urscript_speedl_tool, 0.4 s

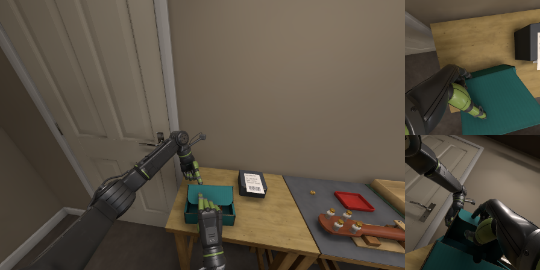R -11 456 319, -21 25 94, 3 -96 27, 19, tips 15 25 124, 15 76 124, 7 43 71, -10 40 62, -22 40 55. L -12 479 432, 41 60 -69, 7 -77 -63, 64, tips 15 10 124, 16 -95 126, 6 -44 74, -10 -41 66, -22 -39 59. Base. Camera 1449, 0 48 88, 100 0 0

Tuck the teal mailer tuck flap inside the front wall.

speedl(in_tool([-0.002, -0.017, 0.004, 0.64, 0.00, 0.18]), a=5) # right
rq_move(208) # right
set_thumb([0.000, 0.000, 0.000]) # right
set_index([0.000, -0.009, 0.002]) # right
set_middle([0.000, -0.001, 0.003]) # right
set_ring([0.000, -0.001, 0.005]) # right
set_little([0.002, -0.004, 0.003]) # right
speedl(in_tool([-0.003, 0.000, 0.007, 0.14, 0.01, 0.04]), a=5) # left
rq_move(123) # left
set_thumb([0.000, 0.000, 0.000]) # left
set_index([0.000, 0.000, 0.000]) # left
set_middle([0.000, 0.000, 0.000]) # left
set_ring([0.000, 0.000, 0.000]) # left
set_little([0.000, 0.000, 0.000]) # left
set_base([0.000, 0.000, 0.000])
